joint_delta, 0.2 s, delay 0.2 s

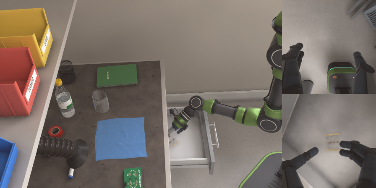R joints 73 -9 95 52 -60 89, 289 -593 552, 20 -28 -94, -97 4 -23, 49, tips 0 -34 130, 12 32 131, -12 32 131. L joints 7 42 42 40 -89 74, 710 222 641, 9 -1 -100, -9 -100 0, 126, tips 0 75 145, 12 -74 147, -12 -74 147. Torso joints 443. Camera 1087 132 1976, -45 -53 -72, -71 70 -7

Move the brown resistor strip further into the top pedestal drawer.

R488555449436440590501t500500500i500500500m500500500
